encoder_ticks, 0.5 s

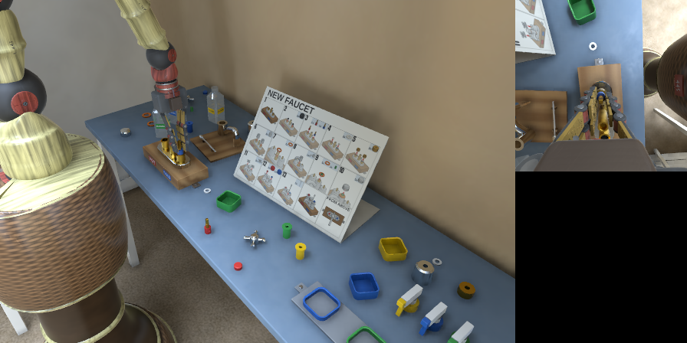R joints -4 2 42 114 -20 25 117, 417 -10 110, -1 -14 -99, -100 9 0, 16. Torso joints 284. Base. Camera -113 -1007 809, 52 62 -59, 76 -65 0
2001,2068,2523,3345,1823,2330,3383,16,284,0,0,2048

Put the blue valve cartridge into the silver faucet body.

2003,2078,2533,3339,1819,2314,3386,10,284,0,0,2048
